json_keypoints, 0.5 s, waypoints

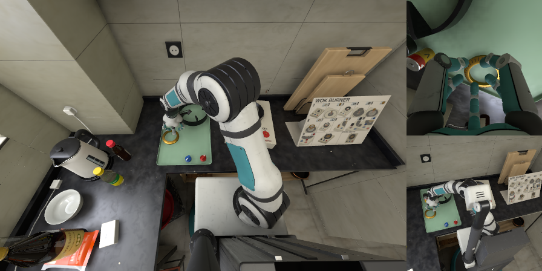R 501 363 69, 12 11 -99, -87 50 -5, 44, tips 0 -30 147, 28 -10 147, 18 24 147, -17 25 146, -29 -9 146. Base. Camera 11 188 759, 53 -1 -85, -1 -100 0
{"arm": {"points": [486.0, 350.2, 187.1, 528.3, 347.0, 70.4, 472.9, 378.7, 67.0], "thumb": [0.0, -29.8, 146.7], "index": [28.4, -9.5, 146.6], "middle": [17.8, 23.9, 146.6], "ring": [-17.3, 24.8, 146.4], "little": [-28.6, -9.3, 146.4]}, "base": [0.0, 0.0, 0.000]}

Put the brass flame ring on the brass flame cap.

{"arm": {"points": [511.0, 370.6, 139.8, 538.8, 355.4, 19.8, 483.5, 386.7, 19.8], "thumb": [0.0, -29.9, 146.8], "index": [28.5, -9.7, 146.6], "middle": [17.9, 24.0, 146.6], "ring": [-16.9, 24.0, 146.3], "little": [-27.9, -9.6, 146.0]}}
